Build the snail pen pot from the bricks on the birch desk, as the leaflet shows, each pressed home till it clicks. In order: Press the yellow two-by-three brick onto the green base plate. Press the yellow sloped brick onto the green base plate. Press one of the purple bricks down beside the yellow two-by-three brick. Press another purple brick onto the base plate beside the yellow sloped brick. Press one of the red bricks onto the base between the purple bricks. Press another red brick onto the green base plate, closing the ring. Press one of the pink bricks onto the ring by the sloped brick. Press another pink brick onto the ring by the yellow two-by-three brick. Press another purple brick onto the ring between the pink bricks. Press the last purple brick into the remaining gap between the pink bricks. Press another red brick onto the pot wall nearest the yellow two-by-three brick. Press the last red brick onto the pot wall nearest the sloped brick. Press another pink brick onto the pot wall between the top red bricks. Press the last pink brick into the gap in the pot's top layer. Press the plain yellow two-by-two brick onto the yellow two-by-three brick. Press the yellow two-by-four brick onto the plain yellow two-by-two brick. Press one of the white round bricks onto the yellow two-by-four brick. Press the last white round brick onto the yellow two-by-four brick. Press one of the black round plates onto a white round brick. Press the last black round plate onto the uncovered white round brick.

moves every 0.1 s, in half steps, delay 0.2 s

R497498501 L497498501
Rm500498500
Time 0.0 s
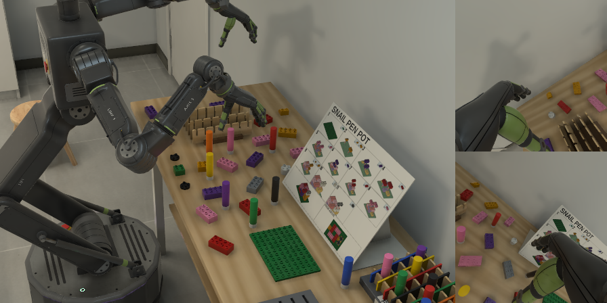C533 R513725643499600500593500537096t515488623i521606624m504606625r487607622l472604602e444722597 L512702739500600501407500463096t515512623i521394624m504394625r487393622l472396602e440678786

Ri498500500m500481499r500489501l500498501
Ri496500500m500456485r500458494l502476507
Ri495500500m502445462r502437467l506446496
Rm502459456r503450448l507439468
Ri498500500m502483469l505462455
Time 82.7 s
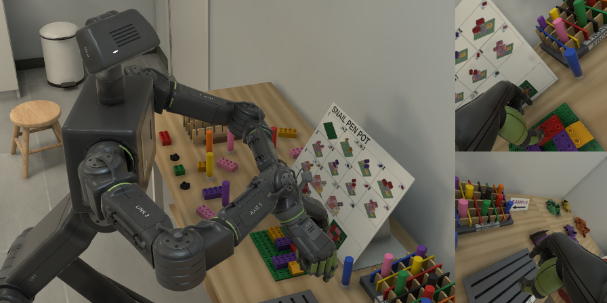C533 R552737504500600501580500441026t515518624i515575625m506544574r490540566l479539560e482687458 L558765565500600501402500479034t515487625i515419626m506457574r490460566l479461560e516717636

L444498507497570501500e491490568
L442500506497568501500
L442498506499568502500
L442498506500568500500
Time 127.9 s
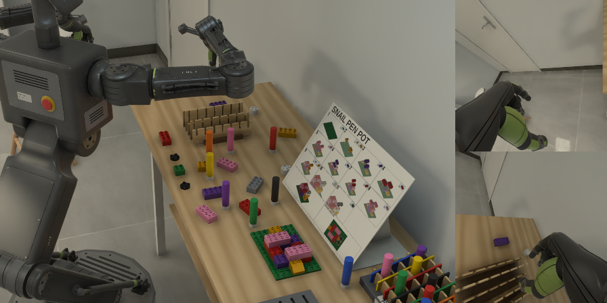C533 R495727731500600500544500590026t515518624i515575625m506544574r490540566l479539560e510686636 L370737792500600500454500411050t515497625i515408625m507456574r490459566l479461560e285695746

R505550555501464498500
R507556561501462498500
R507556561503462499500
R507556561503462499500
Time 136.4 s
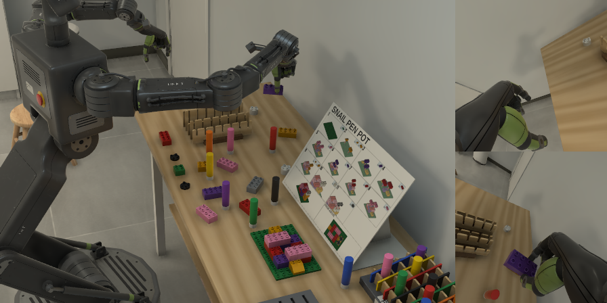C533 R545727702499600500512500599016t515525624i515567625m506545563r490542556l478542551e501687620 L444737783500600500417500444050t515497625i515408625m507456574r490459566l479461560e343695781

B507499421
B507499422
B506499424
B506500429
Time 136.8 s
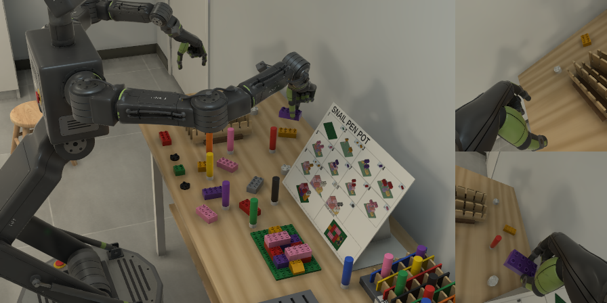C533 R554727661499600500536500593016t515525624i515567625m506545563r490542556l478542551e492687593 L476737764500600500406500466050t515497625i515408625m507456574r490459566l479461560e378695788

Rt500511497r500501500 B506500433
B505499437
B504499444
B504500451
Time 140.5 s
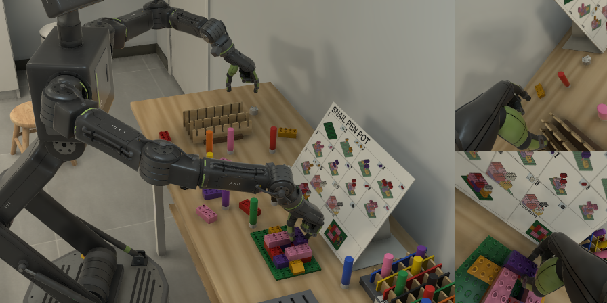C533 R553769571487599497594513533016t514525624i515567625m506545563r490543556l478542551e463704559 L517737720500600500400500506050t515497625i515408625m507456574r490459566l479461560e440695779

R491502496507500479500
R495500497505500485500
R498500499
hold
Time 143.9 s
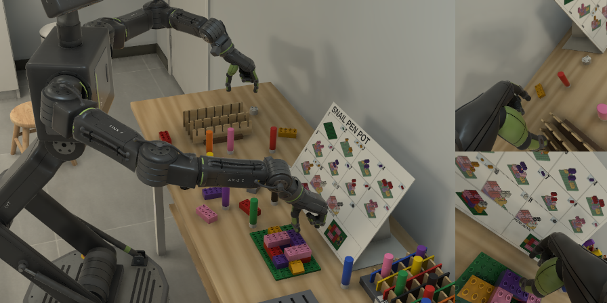C533 R558764576500600500594500533026t515518625i515575625m506544574r490540566l479539559e462703556 L517736720500600500400500506050t515497625i515408625m507456574r490459566l479461560e440694779

R462436529498478499500
R434444553500458500500e470472455
R419454566500448500500
R413464570500444500500
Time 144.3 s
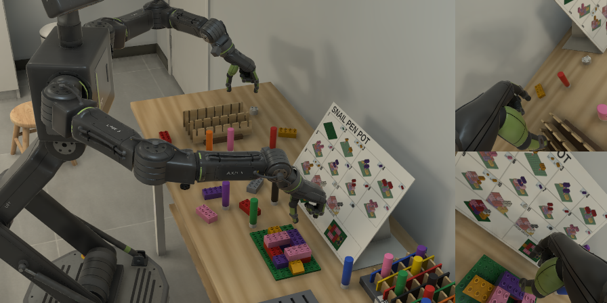C533 R554755579500600499592500540027t514518625i515576625m506544574r490540566l479539559e459699552 L517737720500600500400500506050t515497625i515408625m507456574r490459566l479461560e440694779

R411468574502442501500
R410474575501440503500
R409480577499440502500
R408486576499440502500e495498496
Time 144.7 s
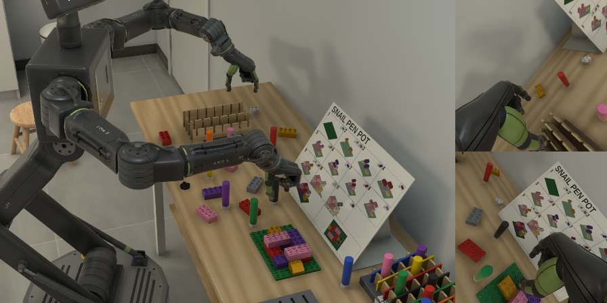C533 R536747593501600499568500573027t514518625i515576625m506544574r490540566l479539559e452696543 L517736720500600500400500506050t515497625i515408625m507456574r490459566l479461560e440695779

R408488576501438503500
R408490576501438503500
R407494578502440501500
R410502575502442501500
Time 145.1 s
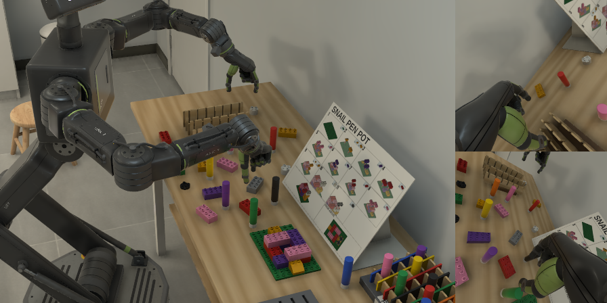C533 R516743609501600499529501596027t514518625i515576625m506544574r490540566l479539559e451696542 L517737720500600500400500506050t515497625i515408625m507456574r490459566l479461560e440695779

R424536564501450503500e521518525
R439570551499458502500
R457584535500472500500
R470584522502482501500
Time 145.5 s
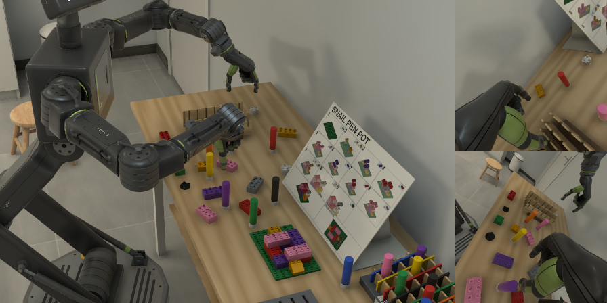C533 R498746625501600499487501599027t514518625i515576625m506544574r490540566l479539559e454699545 L517736720500600500400500506050t515497625i515408625m507456574r490459566l479461560e440695779

R482566510502490501500
R493546501
R496524500
R498506499
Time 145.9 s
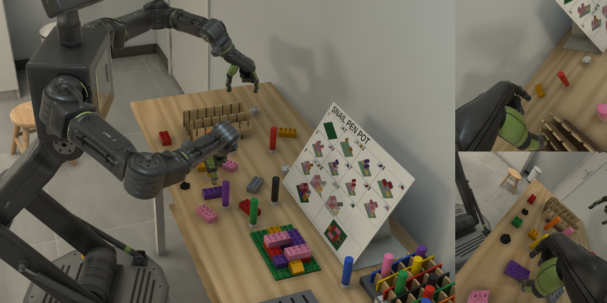C533 R491763630500600500472500596027t514518625i515576625m506544574r490540566l479539559e455707549 L517737720500600500400500506050t515497625i515408625m507456574r490459566l479461560e440695779

hold
hold
hold
R495522502500498500500
R491544505e503514508
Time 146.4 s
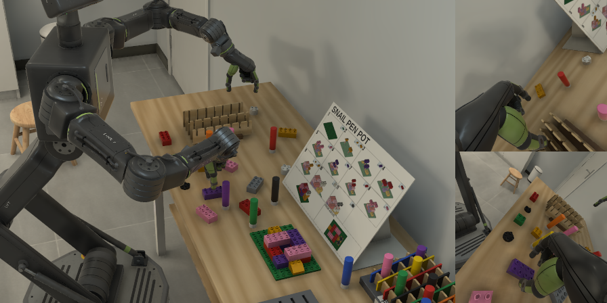C533 R491766630500600500472500596027t514518625i515576625m506544574r490540566l479539559e455709549 L517737720500600500400500506050t515497625i515408625m507456574r490459566l479461560e440695779

R492546503
R496536498
R496520498
R498504499
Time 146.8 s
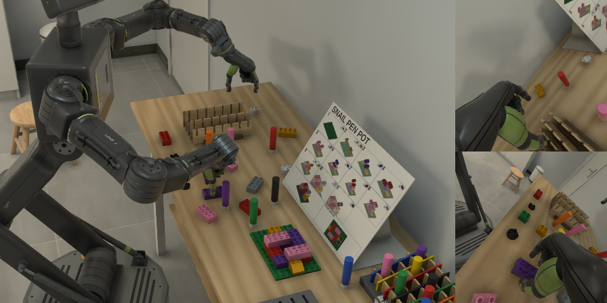C533 R490774631500600500471500596027t514518625i515576625m506544574r490540566l479539559e455711551 L517737720500600500400500506050t515497625i515408625m507456574r490459566l479461560e440695779

hold
hold
R498498499498498499500t500506500i500495500
hold
R498496499t500506500i500495500
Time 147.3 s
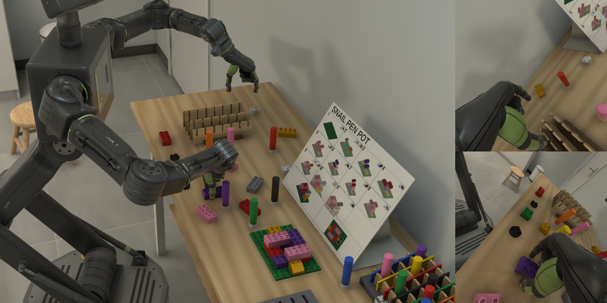C533 R490776631500600500471500596027t514518625i515576625m506544574r490540566l479539559e455713551 L517737720500600500400500506050t515497625i515408625m507456574r490459566l479461560e440695779

Rt500505500i500494500
Rt500505500i500494500
Rt500505500i500494500
Rt501504499i501496499r500500499
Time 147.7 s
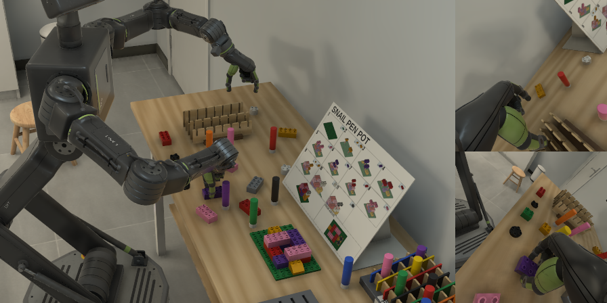C533 R490776631500600499470501595017t515525625i515570626m506544574r490540566l479539559e455713551 L517737720500600500400500506050t515497625i515408625m507456574r490459566l479461560e440695779

Rt501508498i501492498m500500498r500500498l500500499
Rt501512497i502488497m500500497r500500497l501500497
Rt501512497m500500497r500500497
R498494499t501513497i502487497m500500497r500500497l501501497
R499470497m500500497r500500497
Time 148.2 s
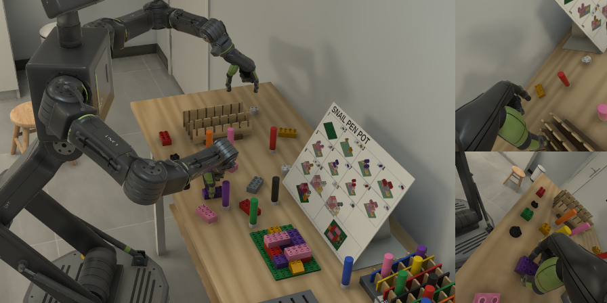C533 R490776631500600499470501595015t515526625i515568626m506544572r490540565l479539558e455713551 L517737720500600500400500506050t515497625i515408625m507456574r490459566l479461560e440695779

R503440495502504501500m500500497r500500497l500500498
R509412484502510501500m500500497r500500497l500500498
R514394474502516501500e490450473
R519386464502522501500m500500497r499501497l500501498e486442469
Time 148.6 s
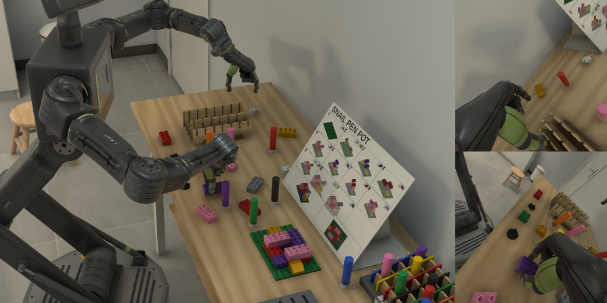C533 R490770631500600500471500596014t515526625i516568626m506544569r491540561l479540555e455710550 L517737720500600500400500506050t515497625i515408625m507456574r490459566l479461560e440695779

R525394456502528501500
R538428436504540502500i501488497m500500497l500501498
R553462414506552501500
R560488402506560501500m500501498r500501499
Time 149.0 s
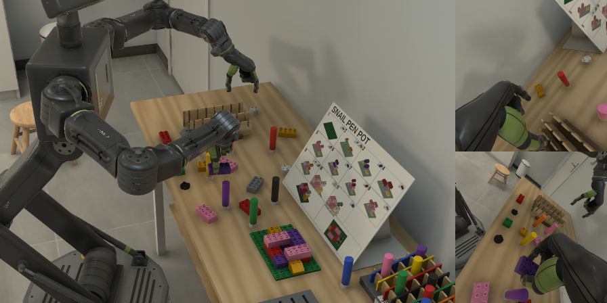C533 R495747623500600501487499599014t515526625i516568626m507544565r490541558l479541553e451699543 L517737720500600500400500506050t515497625i515408625m507456574r490459566l479461560e440695779

R562504399504562500500
R562510399503564497500e460496473
R559512400504564495500r500501499e464494477
R558518401504562495500e471498482
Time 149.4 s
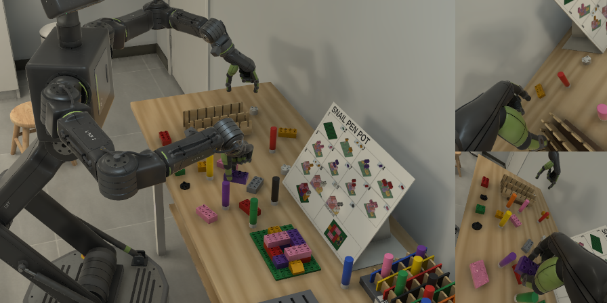C533 R508743604500600505530496595015t515526625i515568626m507545563r490542557l478541551e442697535 L517736720500600500400500506050t515497625i515408625m507456574r490459566l479461560e440695779

R558526403503560497500e481502489
R556536407503560495500
R554546410501558494500
R549550421500550496500
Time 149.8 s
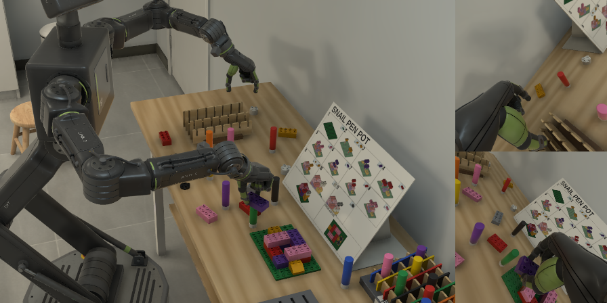C533 R522747582505600507570492571015t515526625i515568626m507545563r490542556l478541551e435697531 L517737720500600500400500506050t515497625i515408625m507456574r490459566l479461560e440695779

R540546437500540496500
R525544461500528496500
R510538483499514497500
R503522495
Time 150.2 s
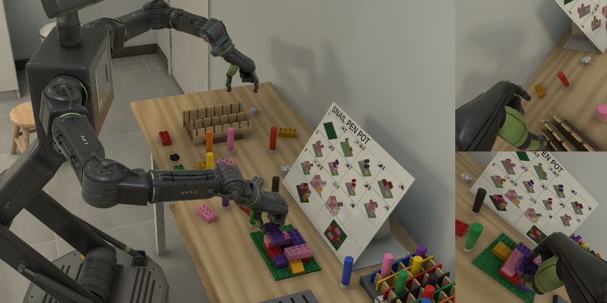C533 R533758565510599505591489539015t515526625i515568626m507545563r490542556l478541551e435700531 L517736720500600500400500506050t515497625i515408625m507456574r490459566l479461560e440695779

R500506500
hold
hold
hold
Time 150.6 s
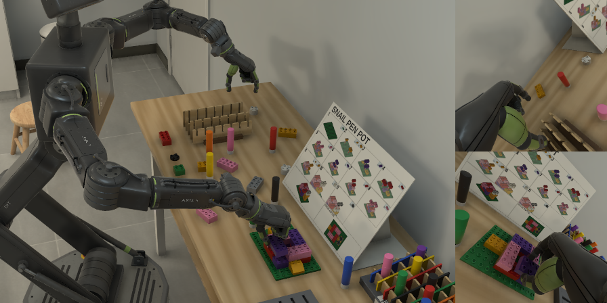C533 R535763562511599504594488533015t515526625i515568626m507545563r490542556l478541551e436702532 L517736720500600500400500506050t515497625i515408625m507456574r490459566l479461560e440695779

hold
R498516504498500499500
R499532506496500500500
R500530504
R500516504
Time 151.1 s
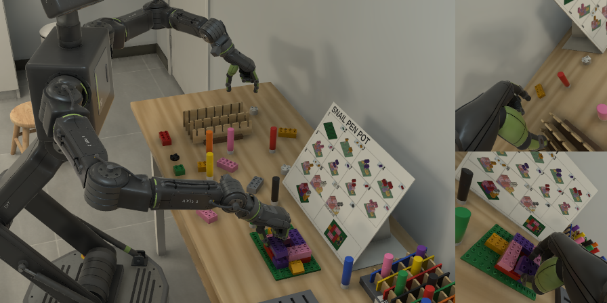C533 R535766563511599503594488533015t515526625i515568626m507545563r490542556l478541551e436702532 L517736720500600500400500506050t515497625i515408625m507456574r490459566l479461560e440695779

R502506505499500502500
R508502506498500504500
R509502504496500514500e529492518
R506500505493500521500
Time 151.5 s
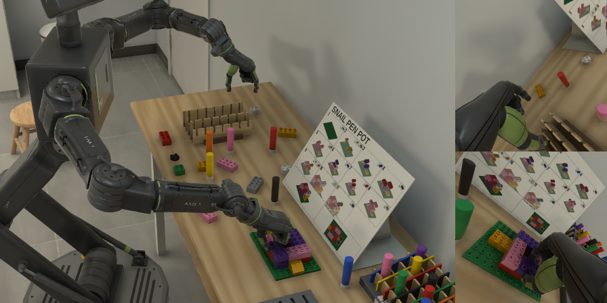C533 R536769564510599502594490533015t515527625i515568626m507545563r490542556l478541551e438704534 L517736720500600500400500506050t515497625i515408625m507456574r490459566l479461560e440695779

R501500503495500515500
R496500500
hold
hold
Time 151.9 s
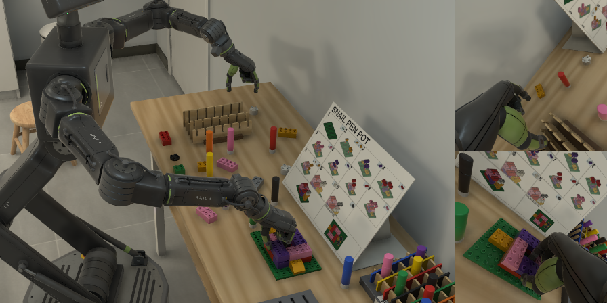C533 R537770564499600499594501534015t515527625i515568626m507545563r490542556l478541551e443702537 L517737720500600500400500506050t515497625i515408625m507456574r490459566l479461560e440695779

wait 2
R497498501t502510498i501490498
R497496501t500503499i500497499
R499492502t500499500i500501500
R497486501t500497500i500503500
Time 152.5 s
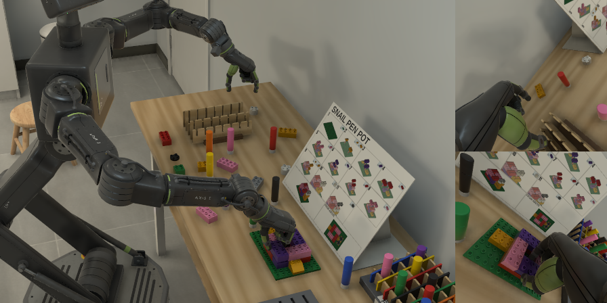C533 R536770564499600499594501534015t515526625i515568626m507545563r490542556l478541551e443702537 L517737720500600500400500506050t515497625i515408625m507456574r490459566l479461560e440695779

R496472498t500495500i500505500
R491462491t500492500i500508500m500499505r500500503l500499502
R475474478501502498500t500494500i500504500m500499506r500499504l500498505
R464492464503502499500t500497500m500500506r500500505l500499504
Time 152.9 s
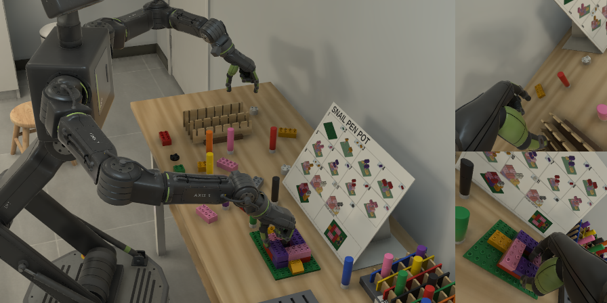C533 R536766564499600498594501534021t514522625i515573626m507545563r490542556l478541551e443701536 L517737720500600500400500506050t515497625i515408625m507456574r490459566l479461560e440695779

R473506472503500499500m500500506r500500504
R491514491m500500505r500500504l500500502
R497526501m500500504r500500502
R497532501r500500502
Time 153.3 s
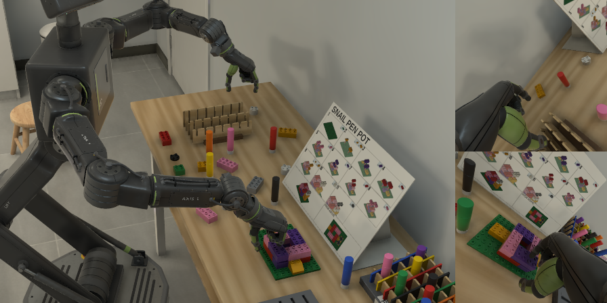C533 R531765558501600500594500533027t514518625i515576626m507544571r490542562l478540556e436700532 L517736720500600500400500506050t515497625i515408625m507456574r490459566l479461560e440695779

R495532497l501500502
R491538496
R492538494r500499501
R493530497l500500501
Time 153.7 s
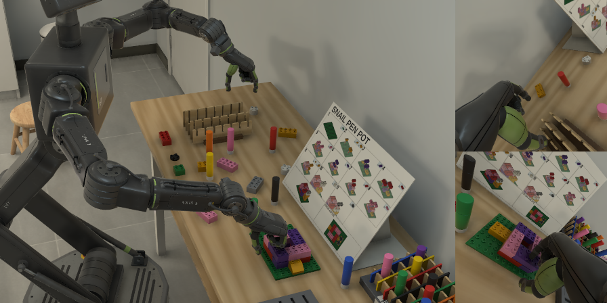C533 R531768558503600501594497533026t514518625i515574625m507544574r490542564l478540558e436702532 L516736720500600500400500506050t515497625i515408625m507456574r490459566l479461560e440695779

R494510499i501503501r500499501
R495490502r500499501
R497478501i501503501
R499472502i500501501e503482499
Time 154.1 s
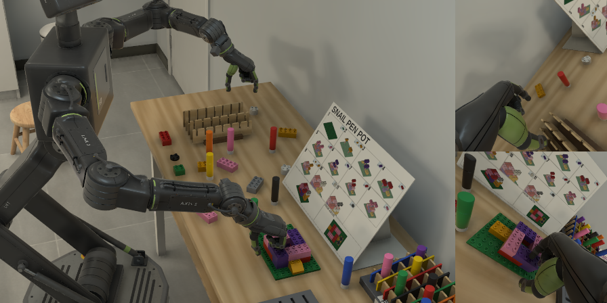C533 R531768558502600500594498533027t514518625i515575625m507544574r490541565l479540559e436702532 L517737720500600500400500506050t515497625i515408625m507456574r490459566l479461560e440695778

R495480502i500499500
hold
hold
Ri499500500
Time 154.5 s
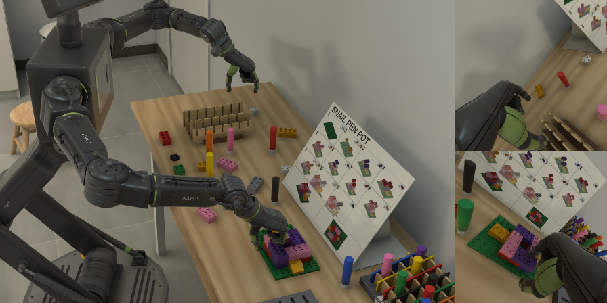C533 R531764558500600500594500533027t514518625i516576626m507544574r490540566l478540559e436699532 L517736720500600500400500506050t515497625i515408625m507456574r490459566l479461560e440695779

R499494502t500495500i499506500
R493472515500496500500t501483500i500517500
R482452534500490500500t501479500i500521500
R465448566500482500500
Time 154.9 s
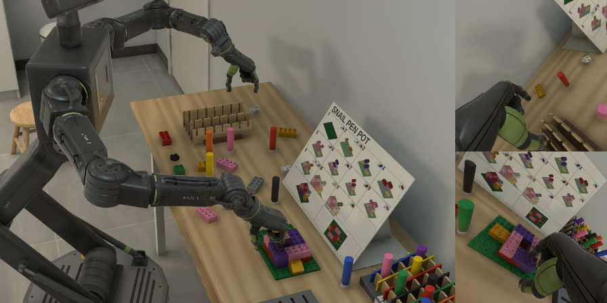C533 R531764559500600500594500533031t514515625i515579626m507544574r490540566l478540559e436699532 L517737720500600500400500506050t515497625i515408625m507456574r490459566l479461560e440695779

R450454594500474500500i500506499
R444458608500468500500
R443462610501468503500
R441472614501468503500e515486507
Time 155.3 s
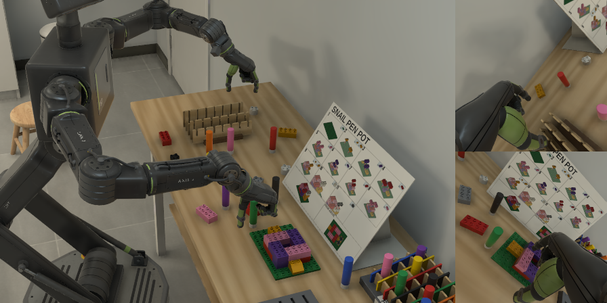C533 R522753575501600500588500548059t515496625i515597626m507544574r490540566l478540559e433696530 L517736720500600500400500506050t515497625i515408625m507456574r490459566l479461560e440695779

R440482616502466501500
R440486616502466501500
R440488616502466501500
R440490616500468500500
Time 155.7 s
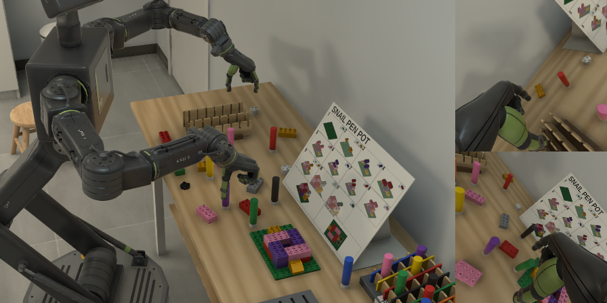C533 R509748599500600500573500568059t515496625i515597625m507544574r490540566l478540559e435694531 L517736720500600500400500506050t515497625i515408625m507456574r490459566l479461560e440695779

R438490617500468500500
R438490615502466501500e555498543
R438490615501466503500e561492550
R438494615500468500500
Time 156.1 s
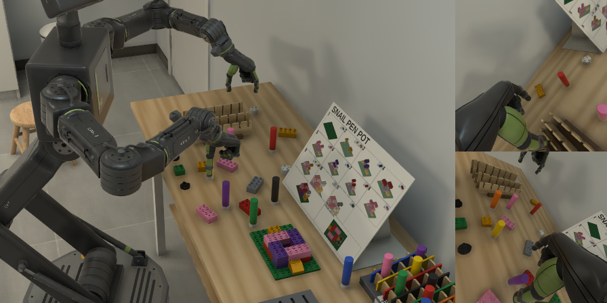C533 R496746624500600500554500584059t515496625i515597625m507544574r490540566l478540559e444695537 L517737720500600500400500506050t515497625i515408625m507456574r490459566l479461560e440695779

R438500615500468500500
R440512611502468501500
R440524611502468501500
R441532609500468500500
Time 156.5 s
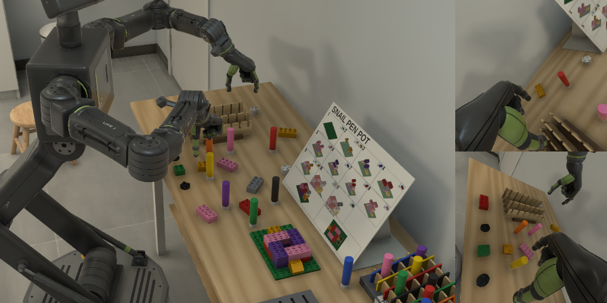C533 R483745649500600499531501595059t515496625i515597625m507544574r490540566l478540559e458695550 L517737720500600500400500506050t515497625i515408625m507456574r490459566l479461560e440695779

R440532611500468500500e548522601
R442532608503468499500e537522605
R439532609503468499500e530522613
R442530608500468500500e521526613
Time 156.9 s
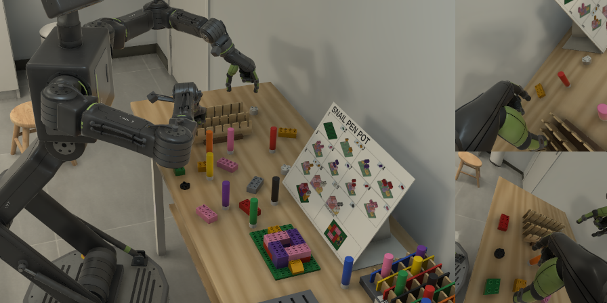C533 R470752674500600499507501600059t515496625i515597625m507544574r490540566l478540559e470700571 L517737720500600500400500506050t515497625i515408625m507456574r490459566l479461560e440695779

R442530608500468500500e510528617
R447528597503472499500e499530607
R453526582503476499500e486550588
R465528557500482500500e478562562
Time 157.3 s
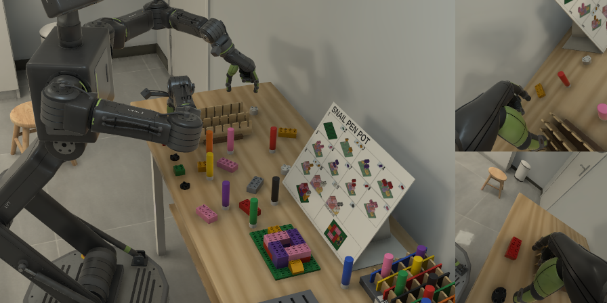C533 R457760697499600499483501598059t515496625i515597625m507544574r490540566l478540559e475705596 L517737720500600500400500506050t515497625i515408625m507456574r490459566l479461560e440695779

R478526534500490500500e479552541
R489516515503496499500e487532518
hold
hold
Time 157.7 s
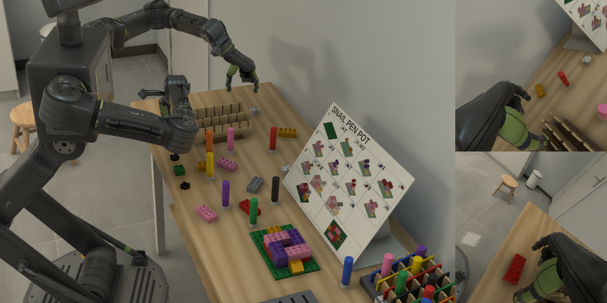C533 R451766709499600499471501596059t515496625i515597625m507544574r490540566l478540559e471716611 L517737720500600500400500506050t515497625i515408625m507456574r490459566l479461560e440695778

R499498497500500500500
hold
R498500499
R492508498
R486516496501498498500
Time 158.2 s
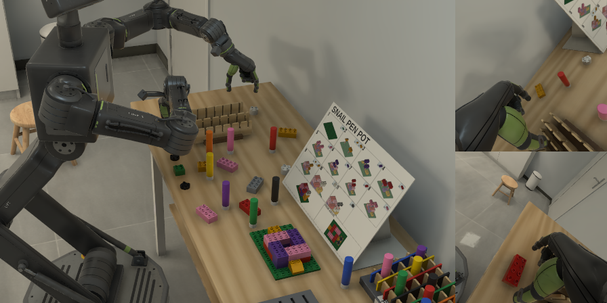C533 R451766709499600500471500596059t515496625i515597625m507544574r490540566l478540559e470717612 L517737720500600500400500506050t515497625i515408625m507456574r490459566l479461560e440695778

R489524495e488528501
R495532496e481542502
R497536497e482536501
R499534497e488524503
